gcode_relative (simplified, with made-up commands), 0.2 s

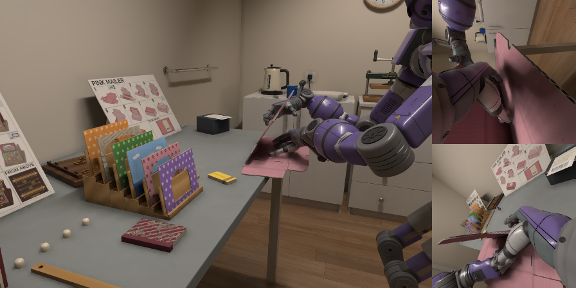R 547 -114 926, -17 96 -24, 98 13 -17, 94, tips 15 -7 124, 21 102 126, 4 101 125, -13 102 122. L 544 -14 808, 83 -8 -55, 4 100 -7, 83, tips 6 2 124, 15 -96 125, 4 -96 125, -12 -98 121. Base. Camera 400 1109 1146, 31 -91 -27, -95 -32 0

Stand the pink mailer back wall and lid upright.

T1 G91 G1 X-27.5 Y-0.5 Z-16.3 A0.9 B-7.1 C-0.2 S93.6
T2 G91 G1 X0.0 Y0.0 Z0.0 A0.0 B0.0 C0.0 S84.4
T2 M100 (thumb) -0.2 1.4 -0.1
